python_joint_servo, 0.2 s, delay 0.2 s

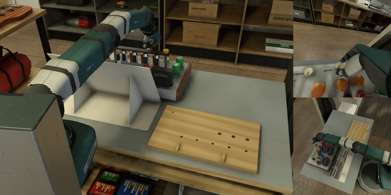R joints 13 78 26 45 40, 846 -150 126, 10 37 -92, 70 -69 -20, 12, tips 15 28 124, 15 64 125, 7 45 63. Torso joints 668. Base. Camera -436 -345 767, 80 13 -59, 14 -99 -3
arm.servo_j([0.230, 1.361, 0.454, 0.785, 0.694])
arm.gripper.move(0.012)
arm.move_thumb(0.015, 0.028, 0.124)
arm.move_index(0.015, 0.064, 0.125)
arm.move_middle(0.007, 0.045, 0.063)
torso.move(0.668)
base.move(0.000, 0.000, 0.000)

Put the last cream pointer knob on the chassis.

arm.servo_j([0.231, 1.349, 0.476, 0.774, 0.693])
arm.gripper.move(0.000)
arm.move_thumb(0.015, 0.035, 0.123)
arm.move_index(0.016, 0.058, 0.124)
arm.move_middle(0.007, 0.045, 0.064)
torso.move(0.648)
